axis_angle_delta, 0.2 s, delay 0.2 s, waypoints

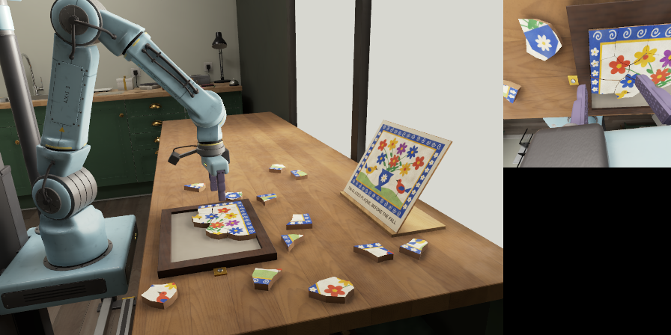R 424 -47 69, 0 0 -100, 16 -99 0, 64. Base. Camera 358 -933 397, 18 94 -30, 98 -20 -5

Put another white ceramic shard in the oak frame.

position: 2.9 7.1 -0.3; rotation: 0.00 0.00 1.00 31.7; gripper: 6.7
base: 0.0 0.0 0.0
